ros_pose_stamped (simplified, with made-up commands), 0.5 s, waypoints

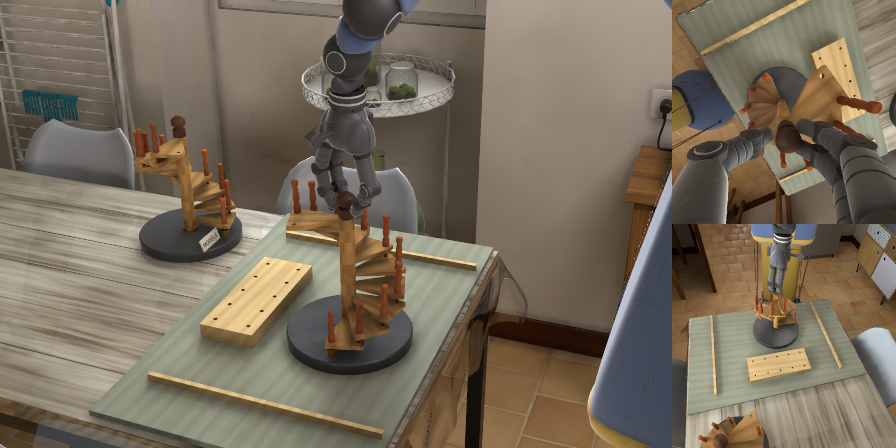R 689 -23 1048, 5 -4 -100, 97 -25 6, 27, tips 0 -25 176, 15 24 178, -15 24 178. Base. Camera -166 1087 1735, 55 -69 -46, -79 -61 -3
pose: {position: {x: 0.6890, y: -0.0232, z: 1.0479}, orientation: {x: 0.789, y: 0.613, z: 0.010, w: 0.031}}
gripper: {position: 0.0267}
thumb: {thumb_x: 0.0000, thumb_y: -0.0254, thumb_z: 0.1761}
index: {index_x: 0.0152, index_y: 0.0241, index_z: 0.1777}
middle: {middle_x: -0.0152, middle_y: 0.0237, middle_z: 0.1779}
base: {forward: 0.0000, left: 0.0000, turn_left: 0.000}

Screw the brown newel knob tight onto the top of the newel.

pose: {position: {x: 0.6894, y: -0.0237, z: 1.0478}, orientation: {x: 0.790, y: 0.612, z: 0.010, w: 0.031}}
gripper: {position: 0.0174}
thumb: {thumb_x: 0.0000, thumb_y: -0.0218, thumb_z: 0.1762}
index: {index_x: 0.0152, index_y: 0.0210, index_z: 0.1782}
middle: {middle_x: -0.0152, middle_y: 0.0151, middle_z: 0.1780}
